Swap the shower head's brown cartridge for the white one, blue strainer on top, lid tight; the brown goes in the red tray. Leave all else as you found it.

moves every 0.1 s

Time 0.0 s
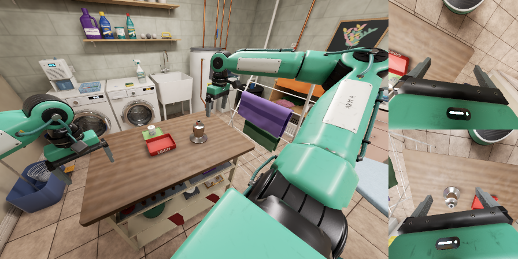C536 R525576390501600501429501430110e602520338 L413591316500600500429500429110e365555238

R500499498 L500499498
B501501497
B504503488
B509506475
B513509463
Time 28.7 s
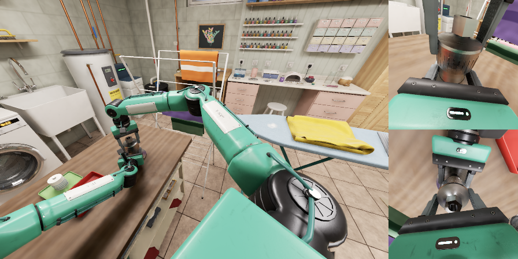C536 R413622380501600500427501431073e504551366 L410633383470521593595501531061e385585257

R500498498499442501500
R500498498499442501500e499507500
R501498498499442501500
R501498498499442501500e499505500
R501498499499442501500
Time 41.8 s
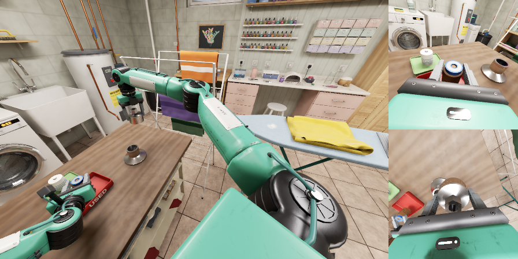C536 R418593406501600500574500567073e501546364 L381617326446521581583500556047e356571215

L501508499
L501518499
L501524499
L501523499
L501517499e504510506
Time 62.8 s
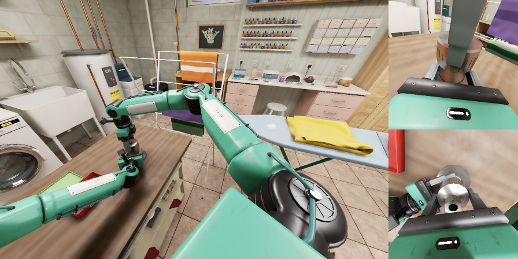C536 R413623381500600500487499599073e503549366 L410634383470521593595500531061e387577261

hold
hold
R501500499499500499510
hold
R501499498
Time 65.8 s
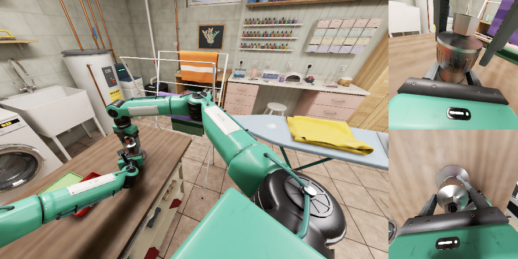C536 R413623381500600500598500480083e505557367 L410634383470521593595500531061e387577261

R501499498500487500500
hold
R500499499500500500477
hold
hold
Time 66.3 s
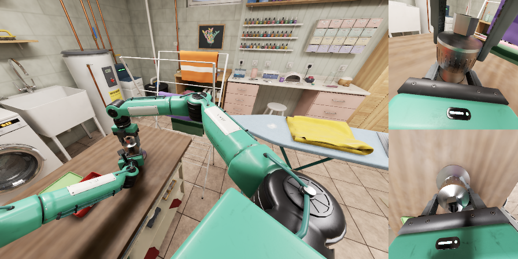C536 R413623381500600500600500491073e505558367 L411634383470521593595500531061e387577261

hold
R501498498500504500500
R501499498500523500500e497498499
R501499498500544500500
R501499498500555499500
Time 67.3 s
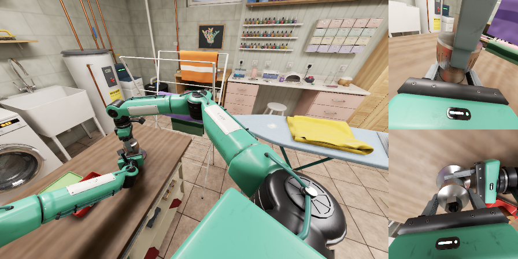C536 R413623381499600500515501401073e505555367 L410634383470521593595500530061e387577261

R501499499499557499500
R501499499499557499500e495498498
R501499499499557499500
R501499499499558499500
R501499500500558499500e496500499
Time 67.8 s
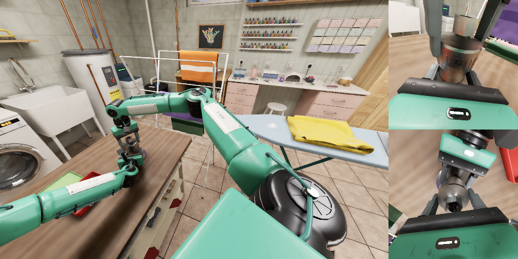C536 R413622380500600500423500436073e504553367 L410633383470521593595500530061e387577261

R501499500500557500500
R501499500500557500500e496498499
R501499499500557499500
R501499500500557499500e495496497
R502499500500557499500
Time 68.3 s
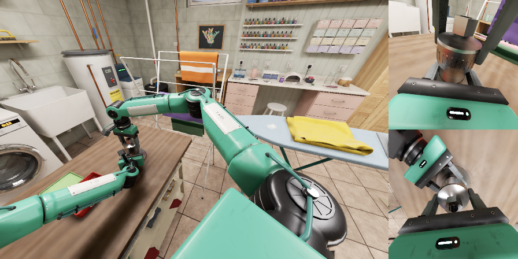C536 R413623380499600500405499532073e504553366 L410634383470521593595500531061e387578261

R502499500500557499500
R502499500500557499500e496496498
R502499499499558499500
R502499499499554499510
R503499499499534499500
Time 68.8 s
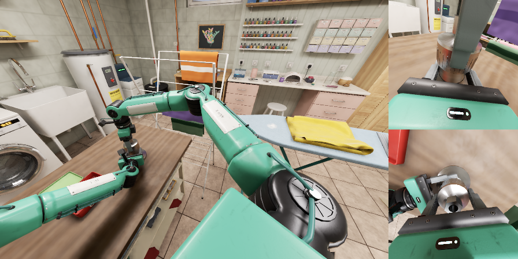C536 R413623381499600501478499597073e504550366 L410634383470521593595500531061e387577261

R503499499499513499500
hold
R499499498500496499500
R499499498500477500500e495500498
R500499498500456500500
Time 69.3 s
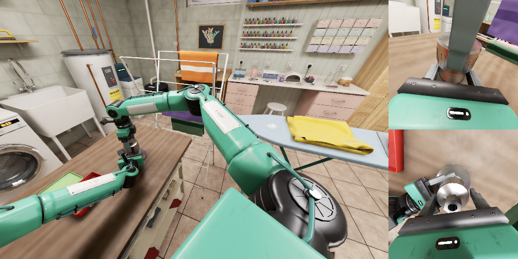C536 R413623381500600500477500597083e503550366 L410634383470521593595500531061e387577261

R500498498500445500500
R500499498500444500500e498509500
R500499499500443501500
R501499499500443501500e498505500
R501499498500443501500
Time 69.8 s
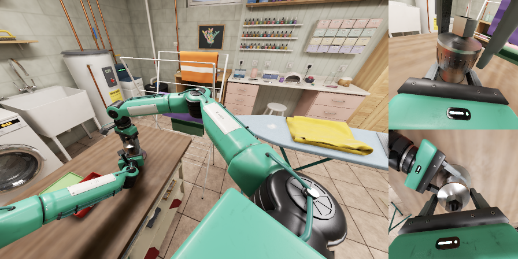C536 R413624381500600500405500532083e504553366 L410634383470521593595500531061e387578261

R500498498500443501500e497503499
R500499499500443500500
R499499499501443500500
R500499498501443501500e497504500
R500499498500443501500
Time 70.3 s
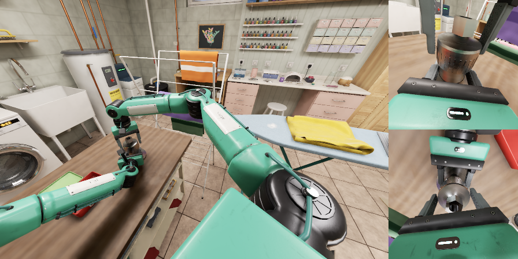C536 R413623381500600500423500436083e504554366 L410634383470521593595500531061e387577261

R500498499500443500500
R500499499500443500500e496507499
R500499499500443500500
R500499499500443501500e497502499
R501499498500443501500
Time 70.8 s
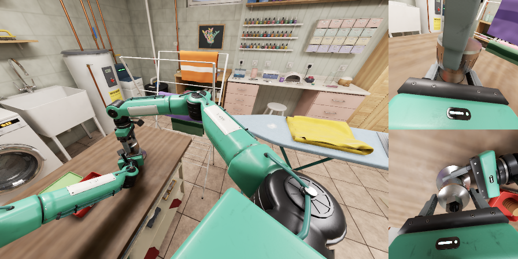C536 R413623381500600499515499401083e504556367 L410634383470521593595500531061e387577261

R501498498501443501500
R500499499501443501500e497503499
R500499499500443500500
R500498499500443500500
R500498498500447501500e498504500
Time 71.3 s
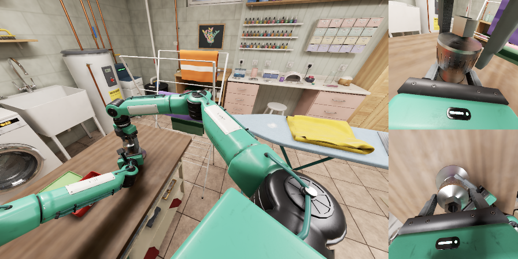C536 R413622381500600500593500462083e505556367 L410633383470521593595500531061e387576261

R500499499500466501500
R500500499501487500500
hold
R500498498500500500477
hold
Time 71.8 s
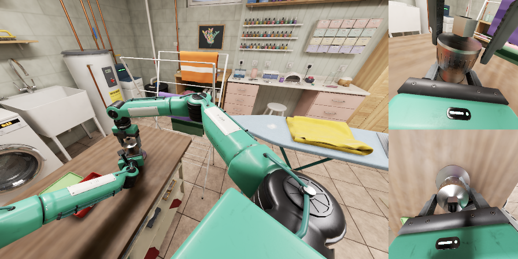C536 R413624381500600500600500492083e505558367 L410635383470521593595500531061e387578261

hold
hold
hold
hold
R501499499500523500500
R501499499500546499500e497498498
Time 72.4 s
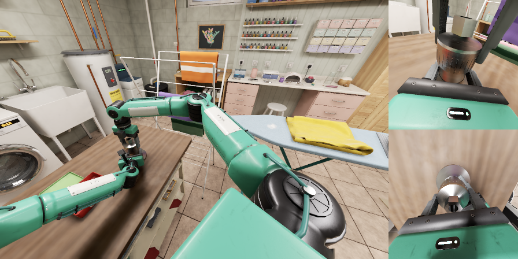C536 R413624381500600500596500471073e505558367 L410635383470521593595500531061e387578261

R501499499500557499500
R501499499500557499500
R501499499500557499500e496500499
R501499499500557499500
R501499499499557499500e495497498
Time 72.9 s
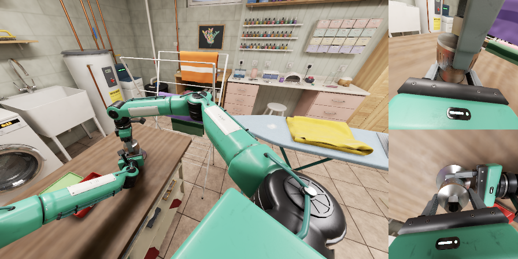C536 R413624381499600500525501403073e505557367 L410635383470521593595500530061e387578261

R501499499499557499500
R501499499499557498500
R501499499499557499500e495498498
R501499499499558499500
R501499499499558499500
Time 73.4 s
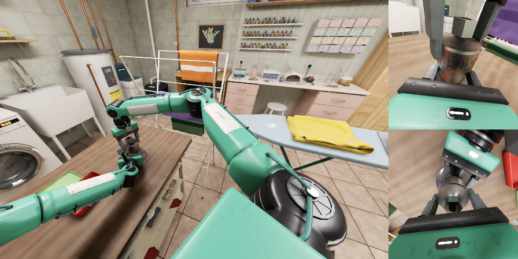C536 R413622381500600501430500429073e504554367 L410633383470521593595500531061e387577261

R501499499499557499500e495498498
R501499499499557499500
R501499499499557500500
R501499499499557500500e496499499
R501499499499557499500
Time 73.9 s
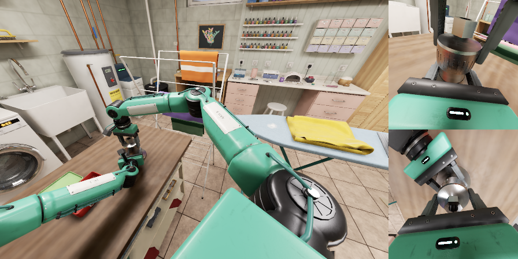C536 R413623381500600500403500523073e504553366 L410634383470521593595500530061e387577261

R501499499500557499500
R501499499500557499500e496498498
R502499499500557499500
R502499499499557499500e496497498
R502499499499554499510
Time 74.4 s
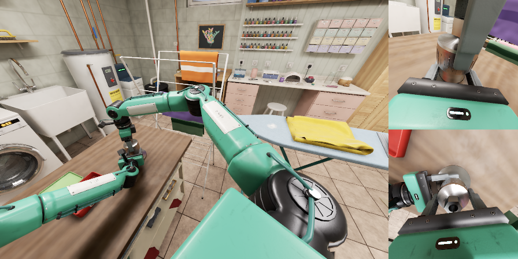C536 R413624381500600500468500595075e504551366 L411634383470521593595500531061e387577261

R502499499499535499500
hold
R499499498500502500500
R499499498500496500500
R500499498500477500500e496503499
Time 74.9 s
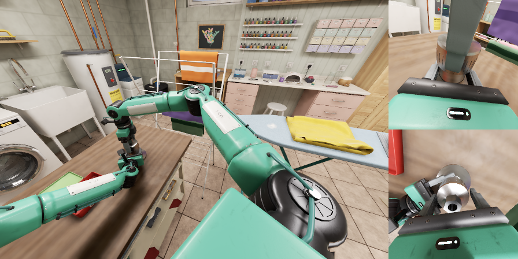C536 R413624381500600499484500599083e503551366 L410634383470521593595500531061e387577261

R500499499500456500500
R500499499501445501500e497505500
R500499498500443501500
R500498498500443501500
R500499499500443500500e497506499
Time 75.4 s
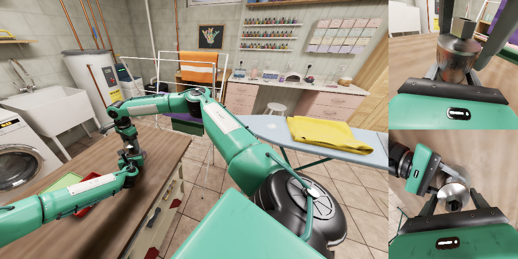C536 R413624381500600500409500542083e504553366 L410634383470521593595500531061e387578261

R500499499500443500500
R500498498500443501500e497505500
R500499498500443501500
R500499499501443501500e497502499
R501500499501443500500
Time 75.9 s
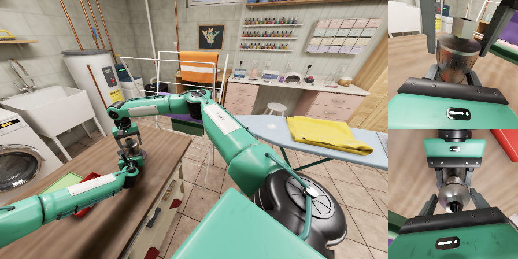C536 R413624381500600500417500444083e504555367 L410634383470521593595500531061e387577261

R500498499500443500500
R500499498500443500500e497505499
R500499498500443501500
R500498498500443501500
R501499499500444500500e497504499
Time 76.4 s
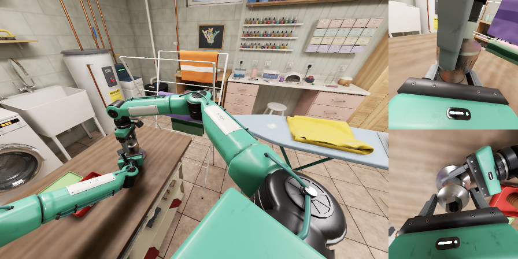C536 R413623381500600499505499400083e505556367 L410634383470521593595500531061e387577261

R501499499501444500500
R500498499501443501500
R500499499500443501500e497503499
R500499499500443500500
R500499498500443500500
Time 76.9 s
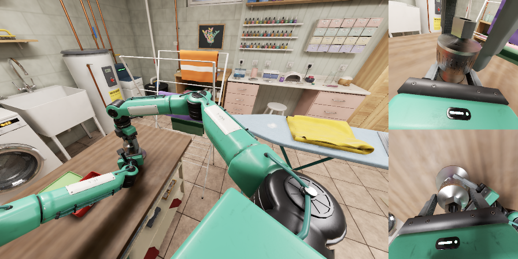C536 R413623381500600500588500452083e505556367 L410633383470521593595500531061e387577261

R500499498500447501500e497504500
R501499499500466501500
R500499499501486500500
hold
R500498499500500500477
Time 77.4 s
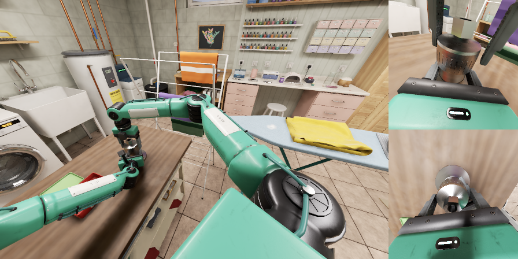C536 R413626381500600500600500492083e504560367 L410636383470521593595500531061e388579261

R500498499
hold
hold
R501499498500504500500
R501499498500523500500
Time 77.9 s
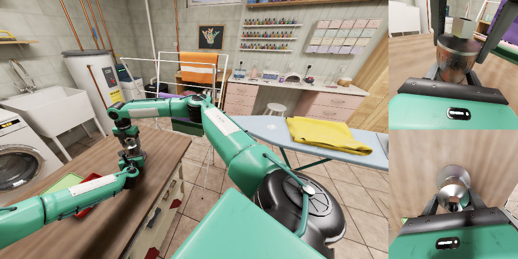C536 R413625381500600500599500486073e504560367 L411636383470521593595500531061e388579261

R501499498500544500500e497499499
R501499498500555499500
R501499498500557499500
R501499499500557499500e496497498
R500499499500557499500
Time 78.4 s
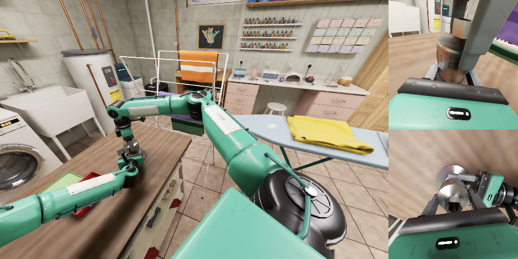C536 R413623381499600500544500410073e505556367 L410633383470521593595500531061e387576261

R500499499500558499500
R500499499499557499500
R501499499499557499500e495499499
R501499499499557499500
R501499499499557499500e494497498
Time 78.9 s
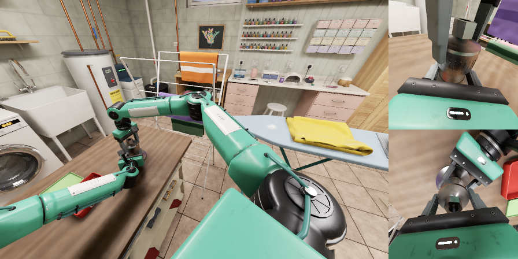C536 R413625381499600501446500416073e505557367 L410635383470521593595500530061e387578261

R501499499499557499500
R501499499499558499500e495499498
R501499499499558499500
R501499499499557499500e496498498
R501499500500557499500
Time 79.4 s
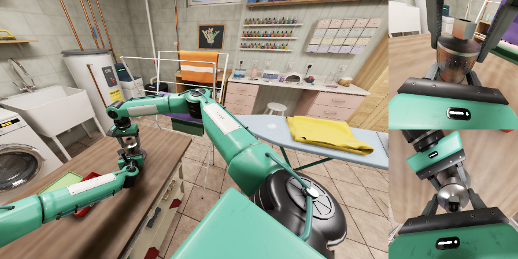C536 R413624380500600500400500502073e504554366 L410634383470521593595500531061e387577261

R501499500500557499500e496498498
R502499500500557499500
R502499500500557499500e496496498
R502499500500557499500
R502499499500557499500
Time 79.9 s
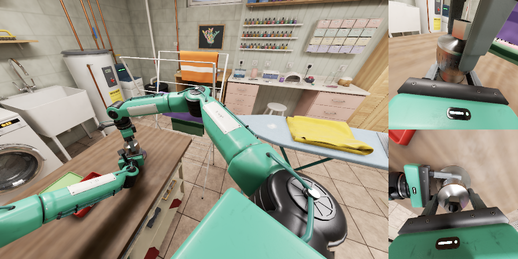C536 R413624381499600500450499587073e504552366 L411634383470521593595500531061e388577261

R502499499500554499500e495497498
R502499499499535499500
R502499499499514499500
hold
hold
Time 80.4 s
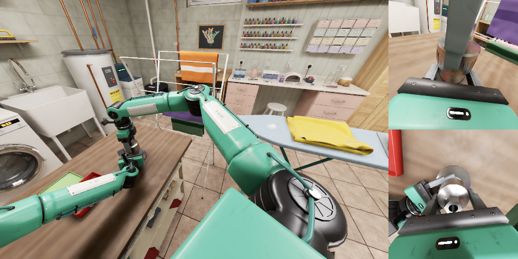C536 R413625381499600501489499599073e504551366 L411634383471521593595500530061e387578261

R502499499499501499510
hold
hold
hold
R500499497500497500500
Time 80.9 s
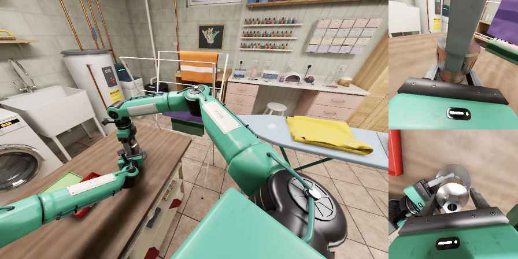C536 R413625381500600500489500599083e503551366 L410634383470521593595500531061e387578261

R500499498500482500500
R500499499500466500500
R500499499500458500500e497505499
R500499498500457501500
R500498498500456501500
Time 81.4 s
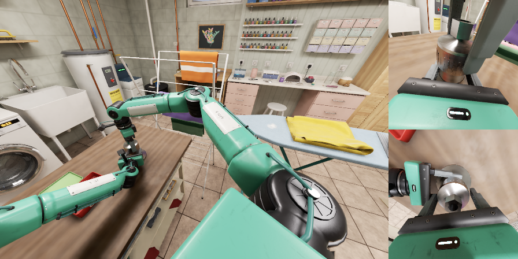C536 R413624381500600500433500574083e504552366 L410634383470521593595500531061e387577261

R500499499501459500500e497504499
R500499499501474500500
R500498498500490500500
hold
R500499499500500500477
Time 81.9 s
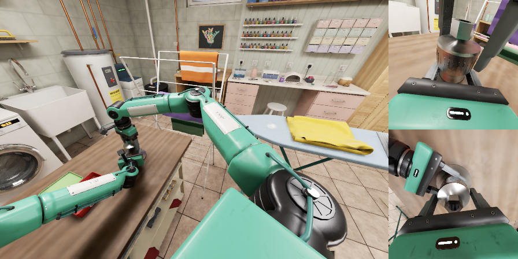C536 R413624381500600500413500549083e504553366 L410634383470521593595500531061e387577261

hold
hold
hold
R501499498500503500500
R501499498500518500500
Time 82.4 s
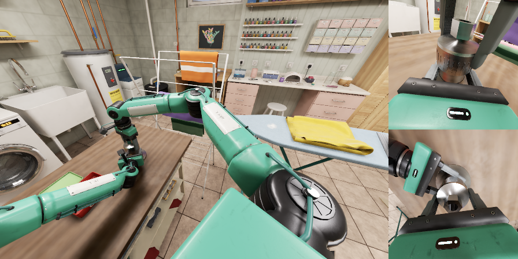C536 R413624381500600500415500552073e504553366 L410634383470521593595500530061e387577261

R500499498500534500500e496497498
R500499498500543499500
R500499498500545499500
R500499498500547499500
R500499499500545499500
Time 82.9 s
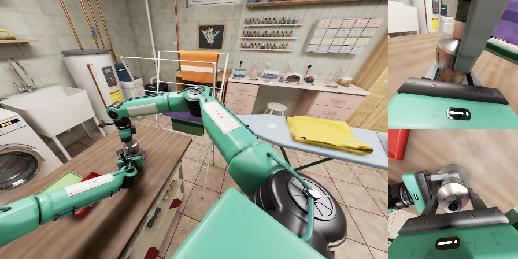C536 R413624380500600500471500596073e504552366 L410634383472521594596500529062e387577260

R501499499500530500500e496497498
hold
hold
hold
R500498499500503500519 L499498499500497500531
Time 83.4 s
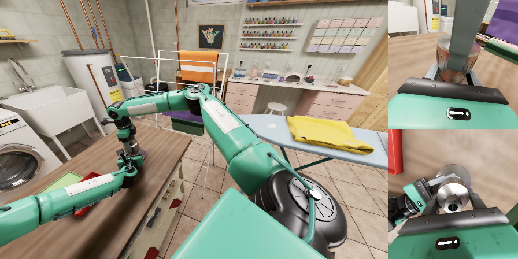C536 R413624381500600500486500599073e504550366 L410634383472521594596500528061e386577260

hold
hold
hold
R500498499 L501499497
R500488498 L503498490
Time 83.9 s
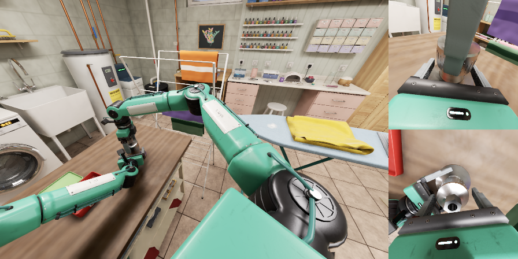C536 R413624381500600500489500599092e504550366 L410634383470521593595500531092e387577261

R500475498 L506497480
R501460498 L509494469
R502452497500499500506 L512492461500500500506e484493486
R505451494500494499500 L512485460e483487485
R509455491500488499510 L512478462500500500509e485484487
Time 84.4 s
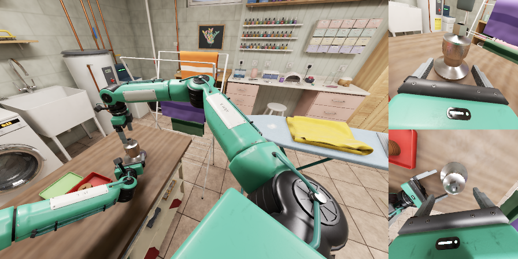C536 R414603380500600500483500599105e506542365 L416630366470521593595500531106e380574255

R513464489500484500500 L511472466e486479488
R514471488500483500505 L510468471500500500504
R513476488500484500500 L507472477
R511479489500485500500 L505479483
R507488493500491500500 L502488490
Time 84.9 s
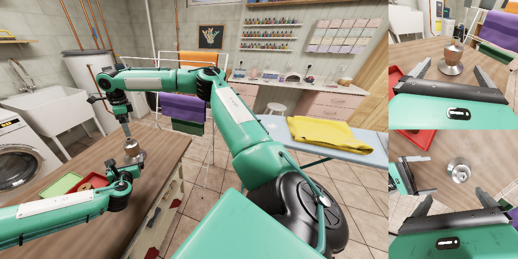C536 R421590374500600500456500590110e513535366 L420617354470521593595500531110e374564249

hold
hold
R500499499 L500499500
hold
hold
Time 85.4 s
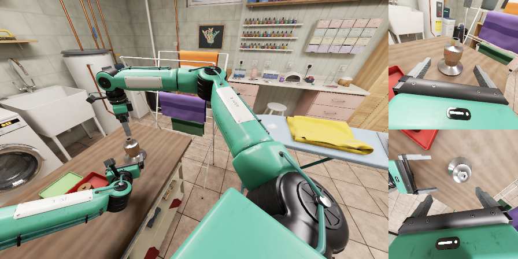C536 R421589374500600500456500590110e514535366 L420616353470521593595500531110e374563249

hold
hold
hold
hold
hold
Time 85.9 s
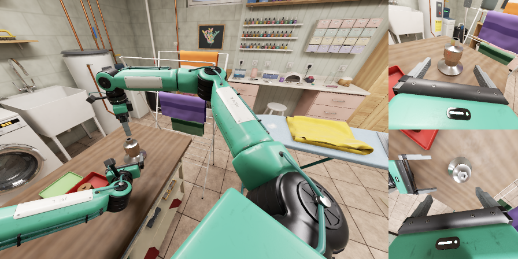C536 R421589374500600500456500590110e514535366 L420616354470521593595500531110e374563249

done
